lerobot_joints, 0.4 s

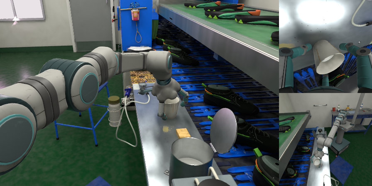R joints -27 86 -6 26 -3 48 7, 866 344 50, 42 17 -89, 83 33 45, 104, tips 0 -61 178, 53 31 179, -54 31 179. Camera 180 -257 559, 58 69 -44, 76 -65 -1
{"j1.pos": -27.1, "j2.pos": 85.6, "j3.pos": -6.0, "j4.pos": 25.6, "j5.pos": -3.1, "j6.pos": 48.1, "j7.pos": 6.6, "grip.pos": 56, "thumb_x.pos": 0.0, "thumb_y.pos": -61.4, "thumb_z.pos": 178.5, "index_x.pos": 53.3, "index_y.pos": 30.8, "index_z.pos": 179.2, "middle_x.pos": -53.6, "middle_y.pos": 31.0, "middle_z.pos": 178.8}

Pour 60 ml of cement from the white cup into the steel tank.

{"j1.pos": -27.1, "j2.pos": 85.5, "j3.pos": -5.9, "j4.pos": 25.7, "j5.pos": -3.1, "j6.pos": 48.0, "j7.pos": 6.6, "grip.pos": 50, "thumb_x.pos": 0.0, "thumb_y.pos": -56.4, "thumb_z.pos": 178.5, "index_x.pos": 48.3, "index_y.pos": 27.9, "index_z.pos": 178.2, "middle_x.pos": -49.6, "middle_y.pos": 28.0, "middle_z.pos": 178.8}
